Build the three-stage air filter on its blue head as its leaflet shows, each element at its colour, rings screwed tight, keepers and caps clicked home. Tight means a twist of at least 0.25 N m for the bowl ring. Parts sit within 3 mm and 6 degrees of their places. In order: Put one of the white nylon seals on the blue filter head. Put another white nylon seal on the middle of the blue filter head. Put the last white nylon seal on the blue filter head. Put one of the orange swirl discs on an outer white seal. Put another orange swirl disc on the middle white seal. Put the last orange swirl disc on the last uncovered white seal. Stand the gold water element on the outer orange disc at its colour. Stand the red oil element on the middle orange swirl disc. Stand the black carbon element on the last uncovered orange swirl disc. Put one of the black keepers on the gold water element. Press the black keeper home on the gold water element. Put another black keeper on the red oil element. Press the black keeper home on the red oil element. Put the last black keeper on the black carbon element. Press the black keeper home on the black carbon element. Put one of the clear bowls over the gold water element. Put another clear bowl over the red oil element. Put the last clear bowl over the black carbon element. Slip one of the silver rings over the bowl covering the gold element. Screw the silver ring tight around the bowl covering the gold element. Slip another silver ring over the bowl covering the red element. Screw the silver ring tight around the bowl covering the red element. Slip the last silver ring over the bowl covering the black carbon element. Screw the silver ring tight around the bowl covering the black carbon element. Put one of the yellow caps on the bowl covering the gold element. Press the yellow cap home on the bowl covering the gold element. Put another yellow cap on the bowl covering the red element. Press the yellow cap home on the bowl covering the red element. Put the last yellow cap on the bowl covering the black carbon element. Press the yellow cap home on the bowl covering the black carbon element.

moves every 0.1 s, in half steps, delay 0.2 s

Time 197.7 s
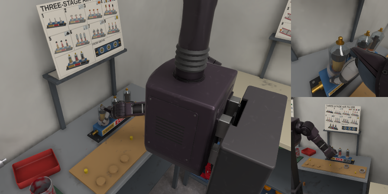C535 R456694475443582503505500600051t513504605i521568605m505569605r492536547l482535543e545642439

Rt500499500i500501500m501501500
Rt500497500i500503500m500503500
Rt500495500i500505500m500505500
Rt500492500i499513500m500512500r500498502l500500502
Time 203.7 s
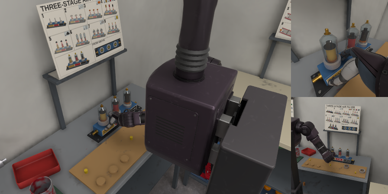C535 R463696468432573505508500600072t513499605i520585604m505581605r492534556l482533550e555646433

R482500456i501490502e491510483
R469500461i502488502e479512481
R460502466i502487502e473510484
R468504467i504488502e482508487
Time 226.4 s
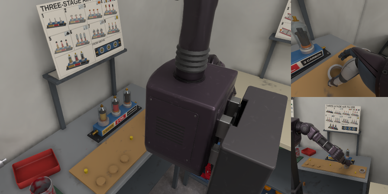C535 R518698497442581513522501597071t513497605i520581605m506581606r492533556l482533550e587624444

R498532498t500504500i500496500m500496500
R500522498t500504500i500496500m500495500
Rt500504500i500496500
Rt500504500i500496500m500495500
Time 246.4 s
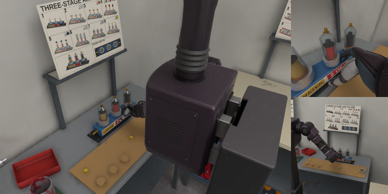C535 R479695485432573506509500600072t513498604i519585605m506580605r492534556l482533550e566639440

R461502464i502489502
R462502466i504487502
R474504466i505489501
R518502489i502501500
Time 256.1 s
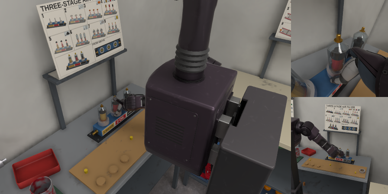C535 R471695494442581509515501599051t511505604i520569606m505569605r492536547l482535542e553636447

R499498496500516500500
R500498498502512500500
hold
Rt510538491
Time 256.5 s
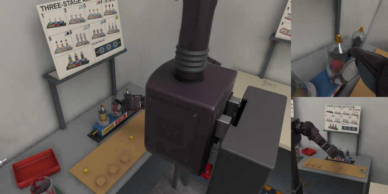C535 R471695494443581512521501598051t510505604i520569606m505569605r492536547l482535542e552637446

hold
Rt510535493i497483497m499483495
Rt505516499i499492499m500492498
R500500498t500499500i500501500m500501500
Rt500498500i500503500m500503500
Rt500496500i500505500m500505500
R500500498500502500500t501490500i500513500m500513500r500499502l500499501
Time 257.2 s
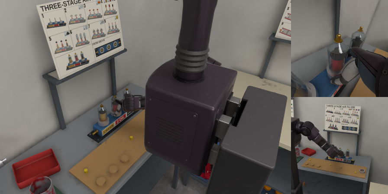C535 R471695494443581513522500598054t510503604i521570606m505570605r492536547l482535542e552638445

Rt502492500i500510500m500510500r500499503l500498504
Rt502497500m500506500l500499503
Rt502502500r500499505l501499505
Rt501503500
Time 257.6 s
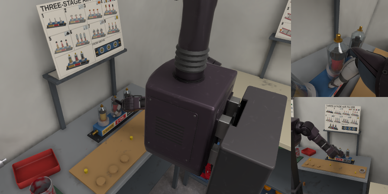C535 R471695494443581513523501597074t510494604i521580606m505581606r492535549l482534544e551638445

Rr500500503
Rr500500502l500499502
Rl500500501
Rl500500501
Rr500500501
hold
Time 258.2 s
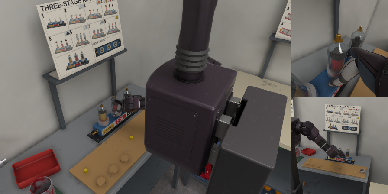C535 R471695494443581513523501597072t512497604i520581606m505581606r492534555l482533550e551638445

R503494495
R515478491
R530460487
R544444482
R556442484500502500500e569464523
R569460503500508500500e566460521
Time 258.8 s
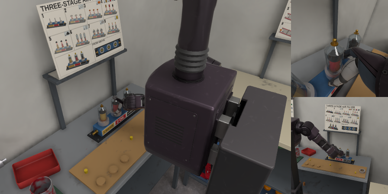C535 R474691493443581513523500597072t512497604i520581606m505581606r492534555l482533550e556637446

R581484523500512500500
R590504540500516500500
R595514547500518500500
R596518551500520500500e545468505
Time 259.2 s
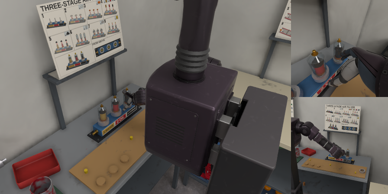C535 R488683493444581516528500596072t512497604i520581606m505581606r492534555l482533550e569629450

R598518552500520500500e539468506
R598518552500520500500e535472504
R598518552502520498500e531476501
R596518551502520498500
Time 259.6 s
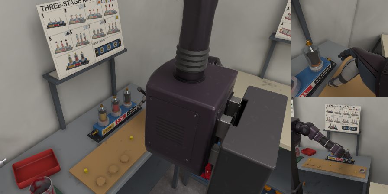C535 R508686504446581523540501592072t512497604i520581606m505581606r492534555l482533550e579623451

R598518552500520500500
R598518552500520500500
R594518551502520500500e512504488
R591520549502520498500e504510489
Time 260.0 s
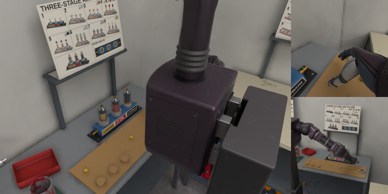C535 R528690515450581531553501585072t512497604i520581606m505581606r492534555l482533550e585619450

R580522541500516498500e497514492
R553526528500512498500e487520494
R529528513
R509518505502504500500
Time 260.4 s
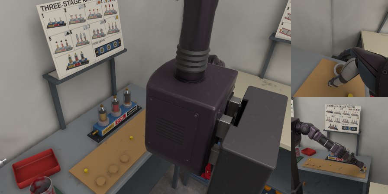C535 R545694525454581536562500578072t512497604i520581606m505581606r492534555l482533550e586620449

hold
hold
hold
hold
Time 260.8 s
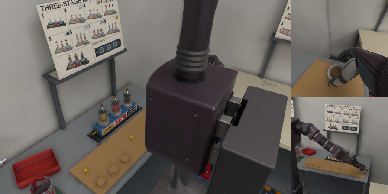C535 R551699528455581539566500576072t512497604i520581606m505581606r492534555l482533550e584623448

R500514498
R500528498t500506501i500496500m500496500
R497536496
R498532498t500505500m500496500
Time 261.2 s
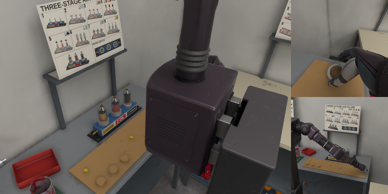C535 R551700528456581539566500575071t512497604i520581606m505581606r492534555l482533550e583624447

R498522498t500503500i500497500m500495500
Rt500497500i500496500m500495500
Rt500497500m500495500
Ri500496500m500495500
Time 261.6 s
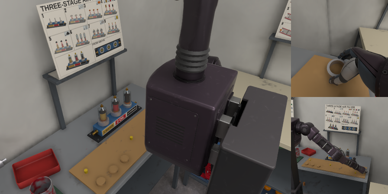C535 R551706528455581539566500575061t512503605i520576606m505576606r492534555l482533550e578629445

Rt500498500i500497500m500495500
Ri500496500m500495500
Ri500496500m500495500
Rt500498500i500496500m500494500
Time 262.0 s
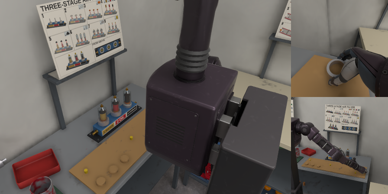C535 R551706528456581539566500575059t512499605i520572606m505570606r492534555l482533550e578630445

Ri500496500m500499500
R500498498i500495500
Rt501499500i500495500
Ri500494500
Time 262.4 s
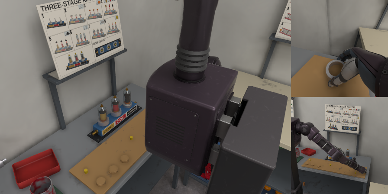C535 R551706528456581539566500575058t512496605i520567606m505566606r492534555l482533550e578630445

Rt500505501i499498499m500497499
Rt500515502i499495499m500493498r500500498l500500499
Rt500524501i499492498m500490497l500500498
Rt501523501i499490499m500490498r500500497l501500498
Ri499489498m500489497l501500498
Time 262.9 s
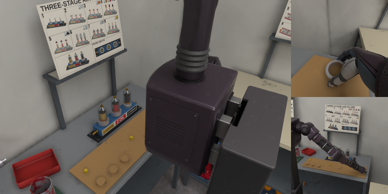C535 R551706528456581539566500575055t512497605i520564605m505565605r492534555l482533550e578630445

Rt501519500i499488498r500500498l501500498
Rr500500498l500500498
Rr499500498l500500498
R498496498
R495478497r500500498l500500498
R487460496500498500500
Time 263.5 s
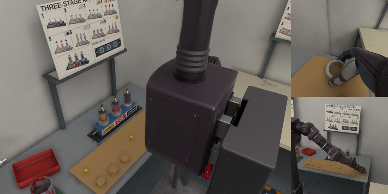C535 R551706528456581539566500575053t512499605i520564605m505565605r492534551l482533546e578630445

R464442492500492500500
R439434486500488500500i499489498r500501498l500501499e522452525
R420430481500484500500
R412432480500484500500
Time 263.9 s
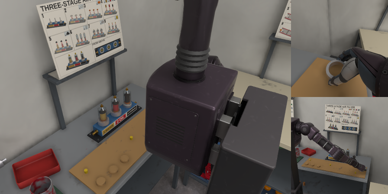C535 R548699527455581538564500577053t512499605i520564605m505565605r492534549l482533544e583625447

R410434481500484500500
R408432481500482500500
R408432481498482500500r499501499l500501499
R407432479498482500500
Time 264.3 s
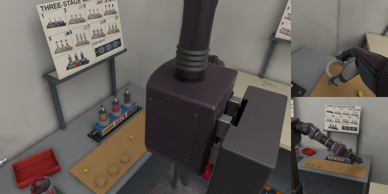C535 R531686524451581533556499583052t512499605i521564605m505565605r492535547l482534543e584617452

R409434479500482500500
R407434479500482500500e471490521
R410434481500482502500e465494520
R410434481500482502500e460502517
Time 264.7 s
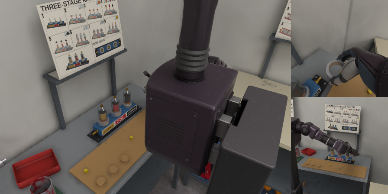C535 R512672520448581527545500589052t512499605i521564605m506565605r491536547l482535542e580614456

R414448482500484500500e455510512
R420468483500486500500
R441502488500490500500
R464534490500492500500
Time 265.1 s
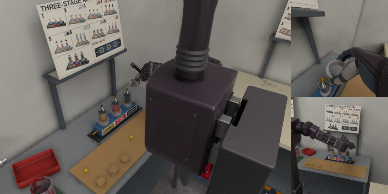C535 R494660516445581520534500594052t512499605i521564605m506565605r491536547l482535542e572614460

R485546494
R497542496
R501526496
hold
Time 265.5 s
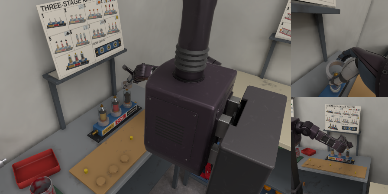C535 R485664514444581517529500596052t512499605i521564605m506565605r491536547l482535542e565620458

hold
hold
hold
R500510498
R498520498
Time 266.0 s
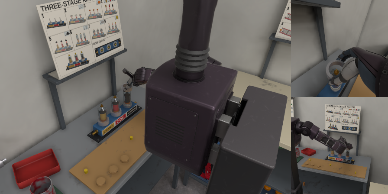C535 R485667514444581517529500596052t512499605i521564605m506565605r491536547l482535542e565622457

R498528498
R500528498
R500530498
R502530498
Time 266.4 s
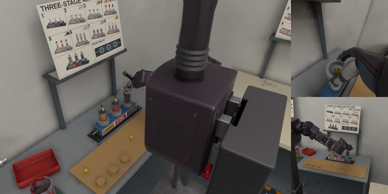C535 R485672514444581517529500596052t512499605i521564605m506565605r491536547l482535542e564624456

R499532496
R499538496e490514491
R500544498e487516492
R500548498e484518489
